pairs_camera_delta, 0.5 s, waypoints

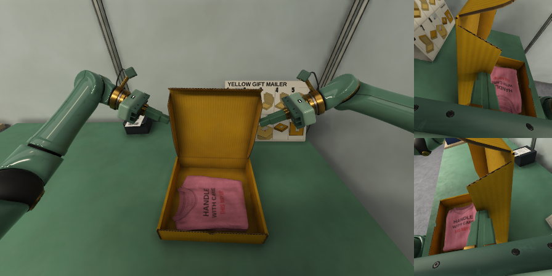R 173 -49 489, -88 34 34, 7 -61 79, 0. L -129 -59 499, 88 39 27, -2 61 -79, 0. Base. Head 0 38. Camera 527, 0 -79 -61

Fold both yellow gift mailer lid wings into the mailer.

R: position x=-5 y=+24 z=-20 rotation rx=+0.3 ry=+5.7 rz=+5.0 grip=+1 | L: position x=+0 y=+25 z=-19 rotation rx=+0.0 ry=-6.5 rz=-4.7 grip=+1 | base forward=+0 left=+0 turn_left=+0.0
